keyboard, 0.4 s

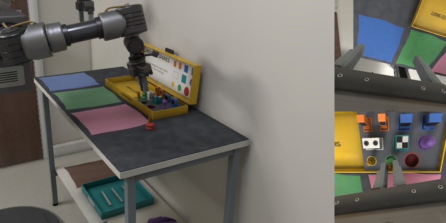R -88 546 1665, 20 97 16, 66 -1 -75, 13. L -394 343 2039, 0 100 0, 53 0 -85, 110. Base. Camera 1436, 1 36 93, 100 -2 0

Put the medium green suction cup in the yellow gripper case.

R> f11 w1 x4
